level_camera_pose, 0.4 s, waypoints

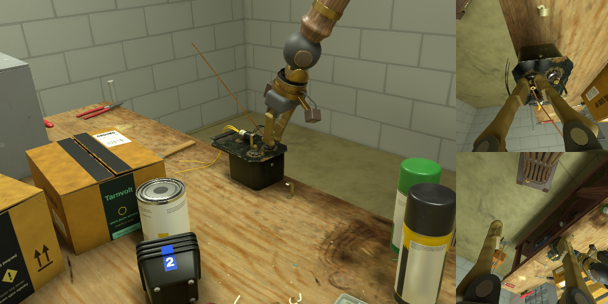R 368 89 1035, 0 100 0, -37 0 -93, 100. L 77 361 848, -26 94 24, -67 1 -75, 10. Camera 468, -3 42 91, 100 6 0
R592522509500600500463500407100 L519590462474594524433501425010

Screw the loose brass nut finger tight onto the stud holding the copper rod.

L518590461490593534404500472008
